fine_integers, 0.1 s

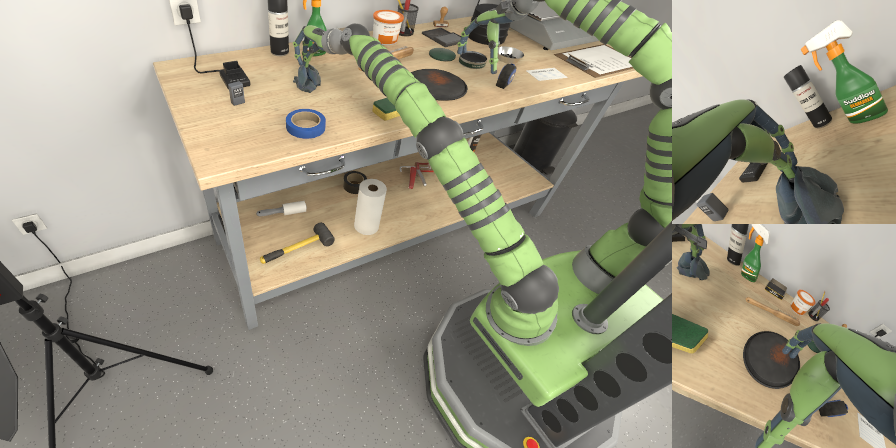R 628 19 1056, 0 0 -100, 100 0 0, 118, tips 15 -28 141, 23 110 144, 6 110 144. L 945 426 976, 49 20 -85, -79 -32 -53, 0, tips 13 -23 147, 22 -37 142, 4 -37 142. Camera -178 903 1545, 59 -34 -74, -44 -90 6
62765,1902,105626,22212,22215,-35,11810,1508,-2776,14082,2315,11019,14383,616,11045,14374,94502,42649,97617,-21937,14806,-4268,0,1317,-2271,14689,2235,-3743,14220,416,-3700,14195

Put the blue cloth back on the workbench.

62772,1903,105617,22212,22216,-21,11810,1507,-2774,14083,2316,11015,14384,617,11042,14376,95659,42905,93671,-21928,14810,-4290,0,1686,-5865,14333,1545,-1923,13118,508,-2850,13647
